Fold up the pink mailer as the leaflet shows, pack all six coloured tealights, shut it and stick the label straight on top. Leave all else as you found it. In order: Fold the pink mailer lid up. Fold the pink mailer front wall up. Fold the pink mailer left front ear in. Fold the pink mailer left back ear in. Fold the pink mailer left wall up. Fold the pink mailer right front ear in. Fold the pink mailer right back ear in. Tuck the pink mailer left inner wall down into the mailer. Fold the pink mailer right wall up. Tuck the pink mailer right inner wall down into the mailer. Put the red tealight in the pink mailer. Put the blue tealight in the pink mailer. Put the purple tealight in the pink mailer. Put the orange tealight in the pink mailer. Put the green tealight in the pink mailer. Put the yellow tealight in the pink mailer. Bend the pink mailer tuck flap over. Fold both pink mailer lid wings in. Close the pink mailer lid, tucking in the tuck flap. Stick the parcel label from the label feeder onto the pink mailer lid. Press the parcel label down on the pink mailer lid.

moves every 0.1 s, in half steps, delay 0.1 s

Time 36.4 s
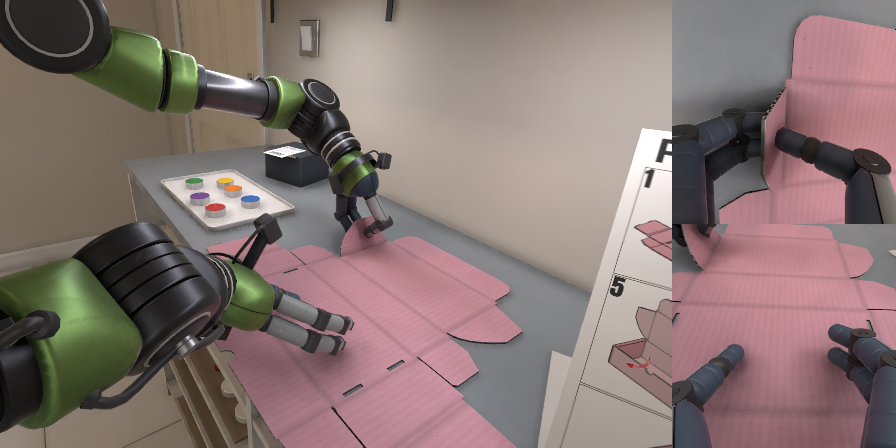C525 R502574341567557548564488424076t500455645i512547647m488547646e442517225 L524576395532595497554479419000t500501625i512485629m488488629e430500363

hold
Rt500493500
hold
Rt500492500
Rt500492500 L497498500500500497500
Rt500491500 L493484500493500487500
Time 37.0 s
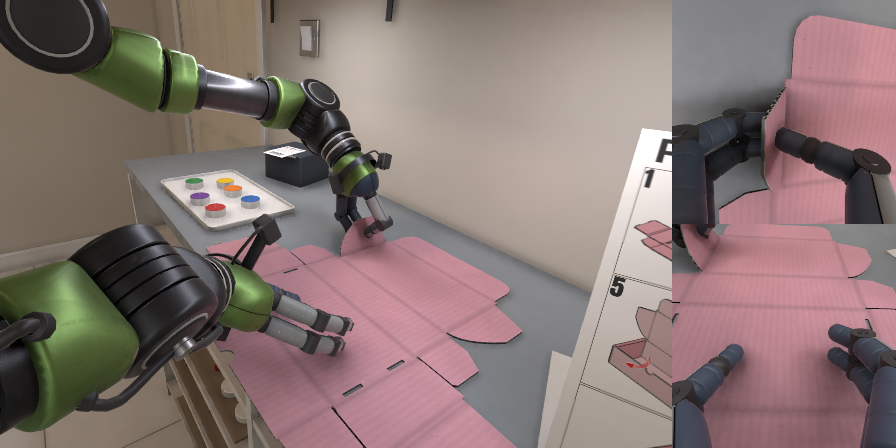C525 R502574341568556547563489423076t500454645i512547647m488547646e442517225 L524576395532595497554479419000t500501625i512486629m488488629e430500363

L487466497485502476500
Rt500490500 L479444491489508469500
R500516497 L469426484497516465500
Rt500489500 L458416473510522464500
L447414464518524466500
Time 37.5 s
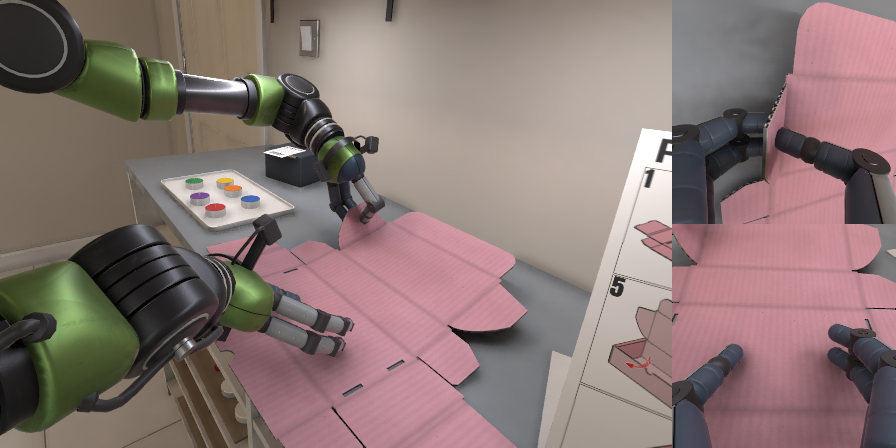C525 R502574341568556547563489423077t500454646i512547647m488547646e441517225 L522567393547588491546467417000t500500625i512486628m488487630e423505361

L439420458525528471500i500509497m500516490
Rt500489499 L431430455526530472500
Rt500488499 L427444454528530476500
L427454454528532476500t500488491i500509498m500518487
L425466453530530480500
